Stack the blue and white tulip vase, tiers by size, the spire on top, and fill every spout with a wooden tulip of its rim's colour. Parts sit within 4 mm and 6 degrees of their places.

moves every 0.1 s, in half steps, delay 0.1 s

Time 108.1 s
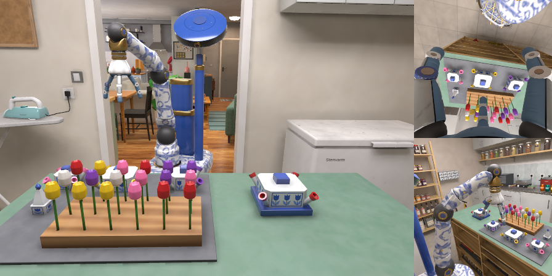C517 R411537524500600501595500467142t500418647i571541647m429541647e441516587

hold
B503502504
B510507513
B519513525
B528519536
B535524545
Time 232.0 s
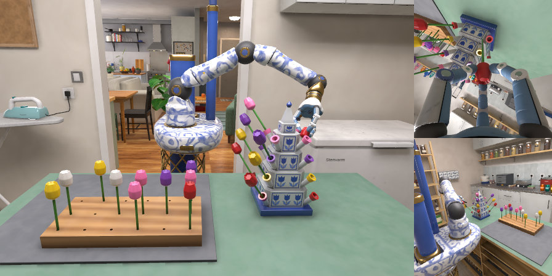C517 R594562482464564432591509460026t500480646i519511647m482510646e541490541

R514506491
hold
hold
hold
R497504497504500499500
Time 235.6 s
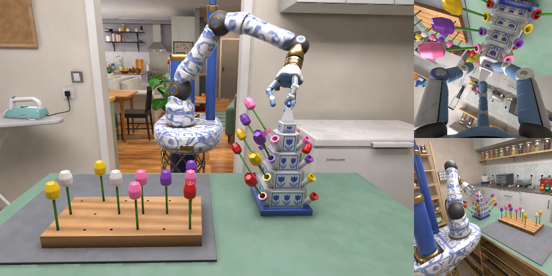C517 R560532461468577444591510461041t500472647i525514646m475515647e513463534

R410478443510504492500
R406486444508504493500
R406494444508504493500
R404498445508506493500
R404504445508506493500
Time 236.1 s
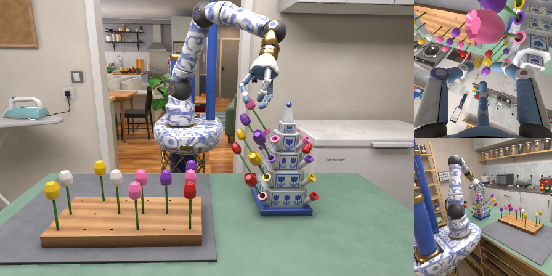C517 R534528446472583452591506458041t500472647i525514646m475515647e497456532

R405512446506504492500
R404516449506504492500
R404520451506504492500
R404522451506504492500
R403524453506506492500
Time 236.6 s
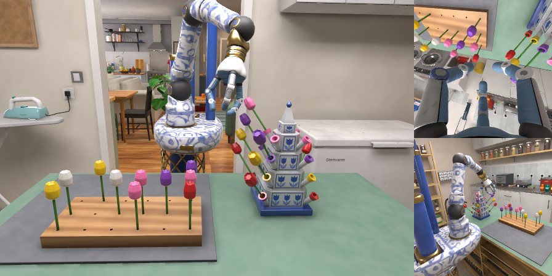C517 R508533432477588459589502455041t500472647i525514646m475515647e487454528

R404526455504506492500
R404530457502504493500
R403530458502504493500
R403530460504504492500
R403532460504504492500
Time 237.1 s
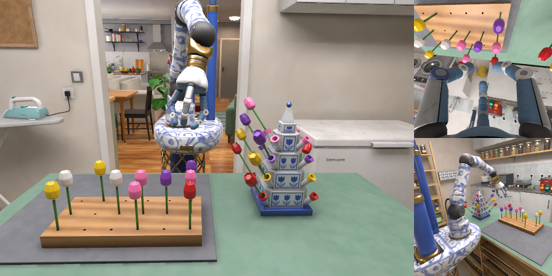C517 R482541420482591463587497450041t500472647i525514646m475515647e480456521

R403532460502504493500
R404532462500506494500
R403532464500506494500
R400532463499504492500
R401532465499504492500
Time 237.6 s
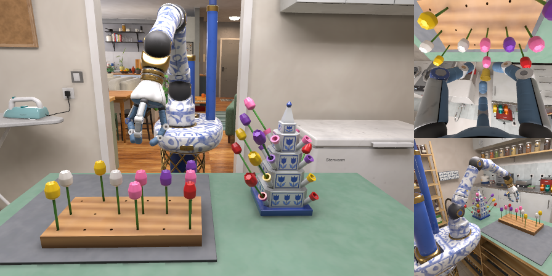C517 R455550410487593466584492446041t500472647i525514646m475515647e469462509

R401532465500504494500
R401530467500504494500
R400530467500506494500
R400530467500506494500
R402530469498504494500
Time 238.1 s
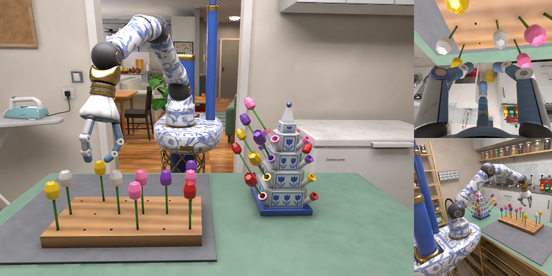C517 R428559401492594467581487442041t500472647i525514646m475515647e453474498

R407528471498504494500
R426522477
R450518484499502498500
R476510492
hold
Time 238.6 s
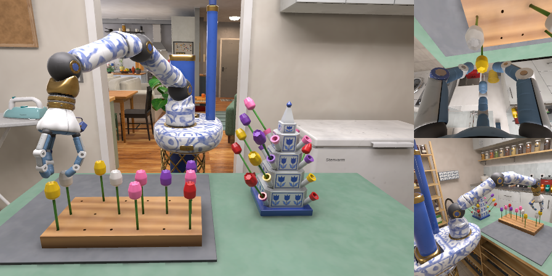C517 R408565395495594468578484440041t500472647i525514646m475515647e440490491

hold
hold
hold
R500518494
R500536487498500501500
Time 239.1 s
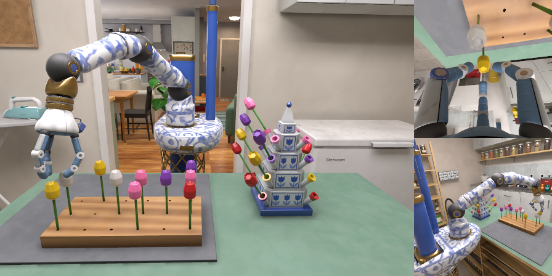C517 R408566395495594467578483440041t500472647i525514646m475515647e440490490

R500544483
R501540485
R499524492
hold
hold
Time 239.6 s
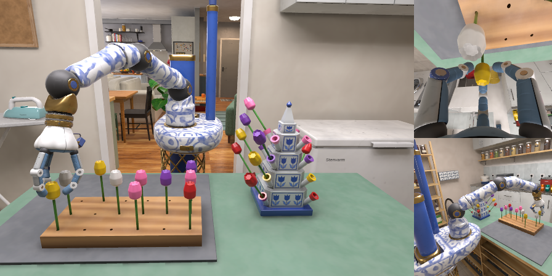C517 R408575391495594467579483440041t500472647i525514646m475515647e439497487

Rt500503500i498499500m503498500
Rt500505500i496498500m505497500
Rt500505500
Rt500505500i496498500m505497500
Rt500505500i496498500m505497500
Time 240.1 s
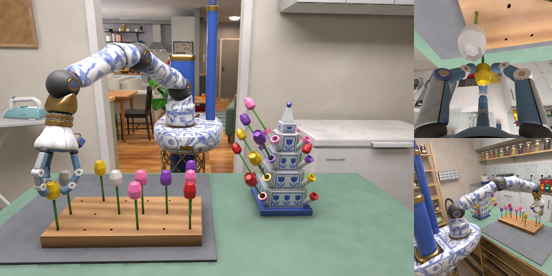C517 R408575391495594466579483440032t500477647i521513646m479512647e439497487

Rt500505500i496498500m505497500
Rt500502499i498499499m503498498
Rt500504498i494496497m507496496
Rt500508496i490494495m511493494
Rt500509496i489493495m512493494
R500496500i490494495
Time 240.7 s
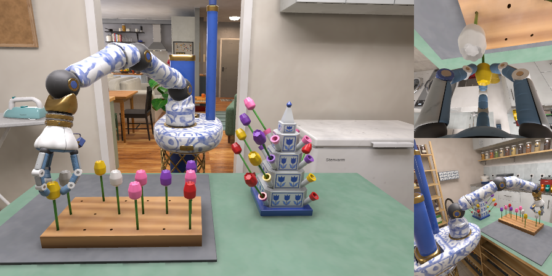C517 R408575391495594466579483440027t500479647i519511646m482511647e439497487

R500478500
R500456500
R503438501
R503430503501500502500
R510442509503500501500
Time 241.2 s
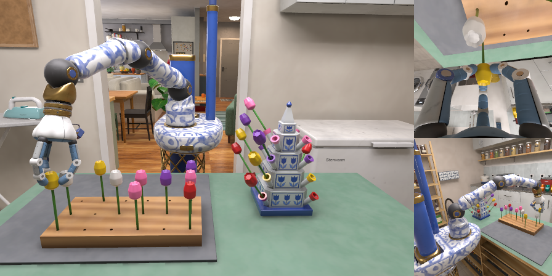C517 R408566391494594466579483440026t500480646i519511646m482511646e440494488

R523460517507498502500
R545464533511496502500
R566462549516494503500
R576458560521492505500
R581458563521490505500
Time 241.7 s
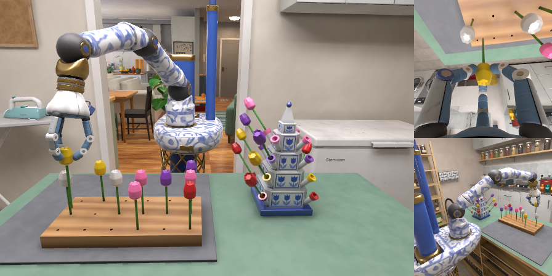C517 R417554398493596473580490442026t500480646i520511646m482510646e446483493

R582458564521490505500m510495496
R583458566521492505500
R584460564520492503500
R584460564520490503500
R584460564518490504500
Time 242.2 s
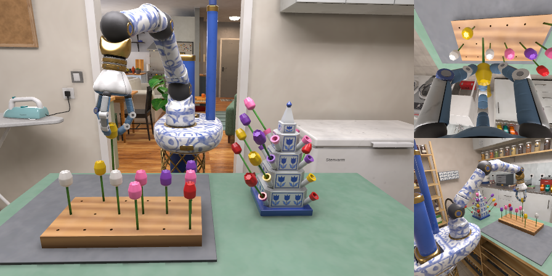C517 R439543416490599490585504448026t500480646i519511646m482510646e459469502

R586462563517490505500
R586462563517490505500
R586464563517490505500
R586464563515488505500
R588466562515488505500
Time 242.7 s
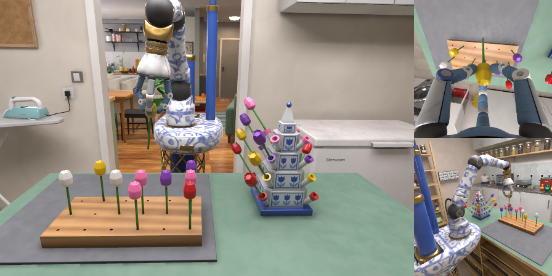C517 R462532434485599503589515458026t500480646i519511646m482510646e469460513

R590468562513488506500
R591470559510488505500
R593472560508488504500
R593472559508486504500
R595476558506484504500
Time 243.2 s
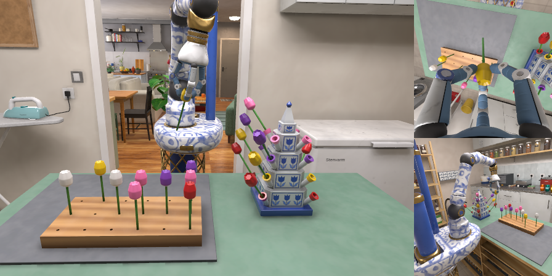C517 R486523450479597510592523470026t500480646i519511646m482510646e476455522

R596480555504484505500
R598484555500484506500t500507497i491494496m509497496
R601488552498482505500i490494496m510496496
R602492549497482503500t500505498i493495497m508498497
R603498545495480504500t500506498i492495497m508497497
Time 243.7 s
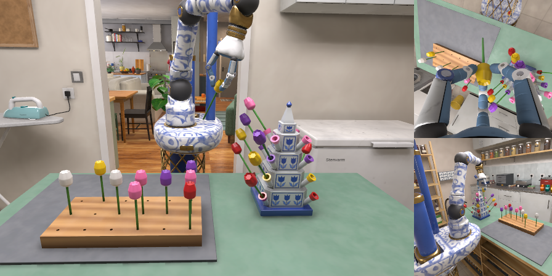C517 R513518465472596507595529485026t500480646i520511646m482511646e484454527

R604504542491478503500t500505498
R605510539489476504500m507497498
R604516536486476503500
R604524529484474502500
R604530525482472502500t500506497i490495496m508496496
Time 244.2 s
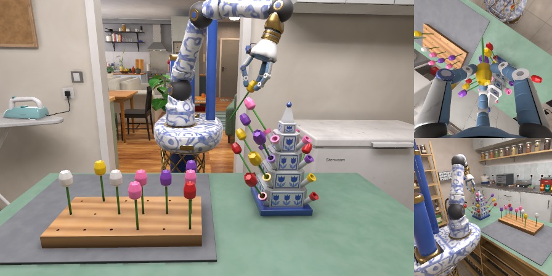C517 R541520476468594492594533502027t500480646i520511646m482511647e495457528

R603536521482472502500t500507497i489494495m509495496
R601542517479470501500t500508497i488494495m510495495
R599548512477470500500
R598554506477468500500
R594558501477468502500
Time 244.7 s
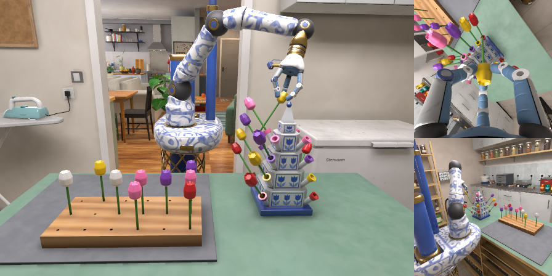C517 R570530480471589466590537521026t500480646i520512646m482511646e511465528

R588562497477468502500
R580564493477470500500
R558554490481476500500
R537540489487484500500
R516522492
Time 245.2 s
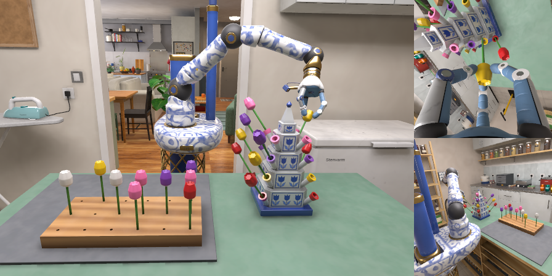C517 R592546479481580443582545536026t500480646i520512646m482511646e526476530

hold
R497500499499498498500
hold
hold
R492510488502500499500
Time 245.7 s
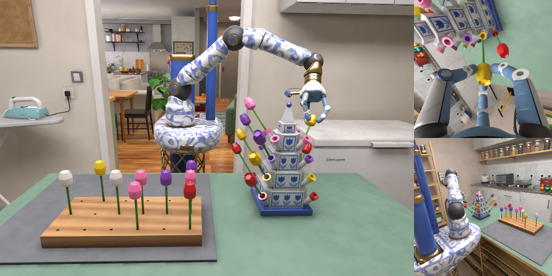C517 R594549478484578440580546538026t500480646i520512646m482511646e527477530

R484522480503500497500
R482532479
R483536483499500503500
R486538486496500506500
R490534491494500506500t501506498i490494495m508497497
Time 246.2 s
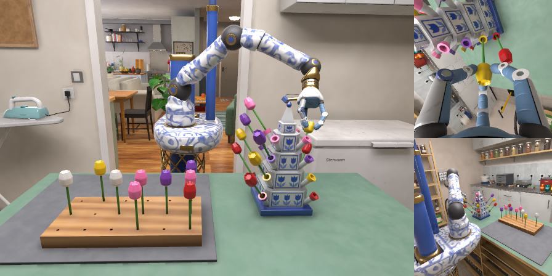C517 R591555474484579441581545538026t500480646i520512646m482511646e526477528

R494518496t501504498i491495496m506498498
hold
R500500500
hold
hold
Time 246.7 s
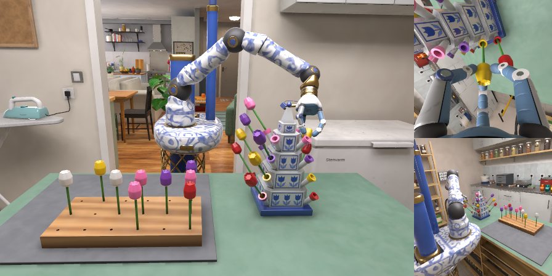C517 R590560472482577438579548537027t500480646i519512646m482511647e528479527

hold
R498500501t500503499i495497498m503499499
R498502501t500500501i499500500m501500500
Rt500499500i501500500m499500500
R501498502t500498500i501501500m499501500
R504486511t500498500i502501500m498501500
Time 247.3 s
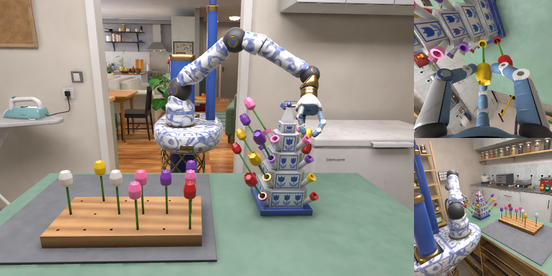C517 R590560473482577438579548537030t500478647i521513647m480511647e528479527

R505470521t500497500i502501500m498502500
R506462530t500494500i505502500m495503500
R505460526i503502500
R487462507503502497500i502501500
R466460487506502494500
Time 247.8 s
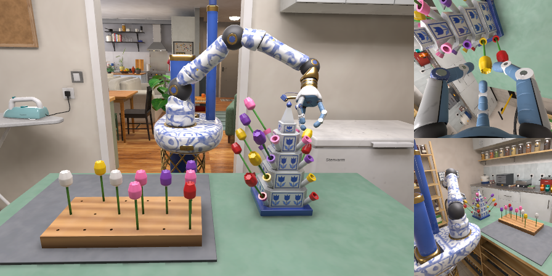C517 R591552478482577439579548537041t500472647i525515647m476514647e527476530

R442454467512502492500
R428448458515502488500
R421446449516502486500
R418446448516502486500
R420450448518504485500
